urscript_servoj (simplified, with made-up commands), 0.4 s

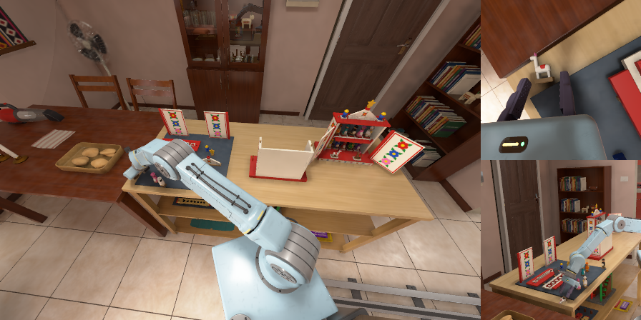R joints -37 68 1 59 9 18 157, 677 498 37, 44 44 -78, 71 -71 1, 50. Torso joints 525. Base. Head -19 49. Camera 14 160 709, 62 -21 -76, -32 -95 0
servoj([-0.6524, 1.1916, 0.0195, 1.0213, 0.1496, 0.3099, 2.7317])
rq_move(79)
set_torso([0.525])
set_base([0.000, 0.000, 0.0000])
set_head([-0.3307, 0.8566])

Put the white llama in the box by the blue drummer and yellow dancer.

servoj([-0.6645, 1.2045, 0.0085, 0.9990, 0.1516, 0.3177, 2.7384])
set_base([0.000, 0.000, -0.0001])
